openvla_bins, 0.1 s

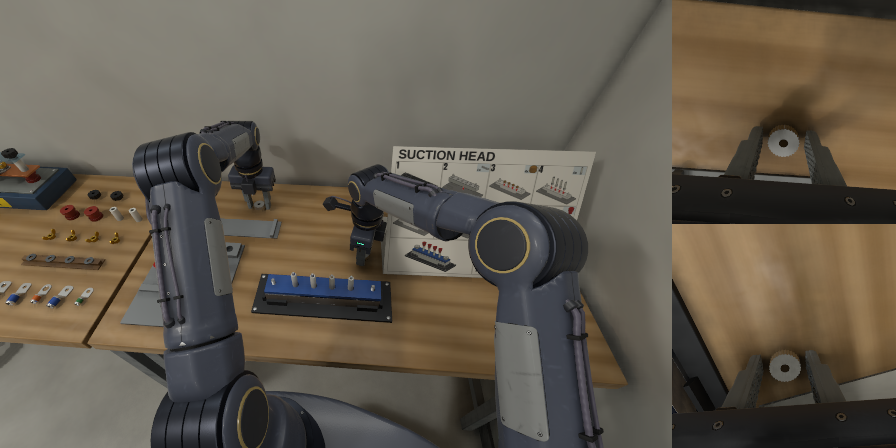R 68 73 768, 0 67 74, 28 -71 64, 43. L -222 -58 886, 0 67 74, 100 6 -5, 42. Base. Camera 632, 0 -67 -74

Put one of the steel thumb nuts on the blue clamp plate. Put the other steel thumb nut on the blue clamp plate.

128 128 128 128 128 128 6 128 128 128 128 128 128 4 128 128 128
